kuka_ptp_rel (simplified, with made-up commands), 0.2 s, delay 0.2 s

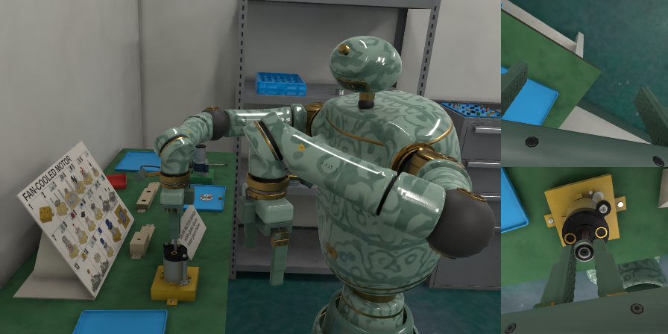R joints 101 15 -87 78 -129 113 45, 564 -53 159, 0 0 -100, -34 -94 0, 19. L joints 116 58 -86 108 148 -128 98, 480 287 269, 0 0 -100, 0 100 0, 110. Torso joints 234. Base. Camera 749 907 672, -34 -88 -33, -94 34 5

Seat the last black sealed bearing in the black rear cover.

R: PTP_REL {A1 -0.50, A2 -0.06, A3 -0.10, A4 -0.20, A5 -0.17, A6 -0.50, A7 0.10}
R: GRIP(11.6)
